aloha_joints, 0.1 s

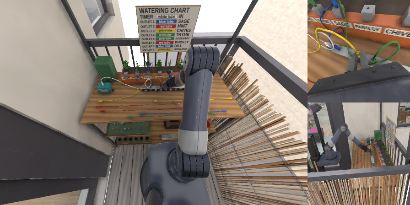R joints 4 49 88 81 26 -109, 650 54 68, 58 39 -71, 56 -83 0, 11. Torso joints 530. Base. Camera 13 150 697, 58 -3 -81, -4 -100 0
[0.073, 0.863, 1.541, 1.407, 0.455, -1.898, 0.10, 0.530, 0.000, 0.000, 0.000]

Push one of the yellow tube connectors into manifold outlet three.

[0.072, 0.880, 1.542, 1.444, 0.451, -1.939, 0.00, 0.530, 0.000, 0.000, 0.000]
